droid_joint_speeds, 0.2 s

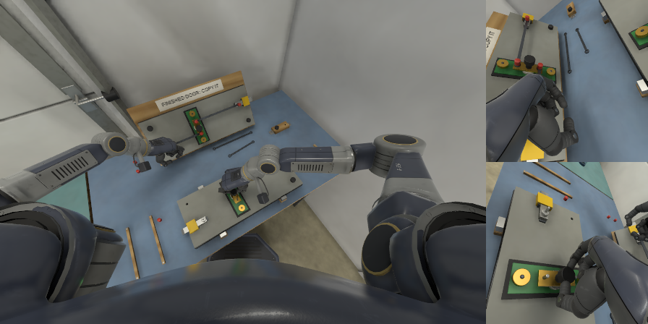R joints 31 66 -113 102 73 -39 -21, 318 38 76, 0 0 -100, -8 100 0, 11, tips 16 29 107, 18 64 108, 7 45 63, -10 43 56, -22 42 51. L joints 79 79 -113 98 96 -36 -34, 441 282 108, 0 0 -100, -71 71 0, 8, tips 17 -31 106, 18 -64 108, 6 -43 74, -10 -40 66, -22 -39 59. Torso joints 698. Base. Head 0 60. Camera 100 3 692, 50 0 -87, 0 -100 0

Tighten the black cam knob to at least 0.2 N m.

[0.39, -0.61, 0.03, 0.45, -1.86, -0.45, 2.01, 1.00, 0.000, 0.000, 0.000, 0.000, 0.000, 0.000, 0.000, 0.000, 0.000, 0.000, 0.000, 0.000, 0.000, 0.000, 0.000, 0.01, 0.02, 0.01, 0.02, 0.01, -0.01, 0.00, 0.92, 0.000, 0.000, 0.000, 0.000, 0.000, 0.000, 0.000, 0.000, 0.000, 0.000, 0.000, 0.000, 0.000, 0.000, 0.000, -0.008, 0.000, 0.000, 0.00, 0.00, 0.00]
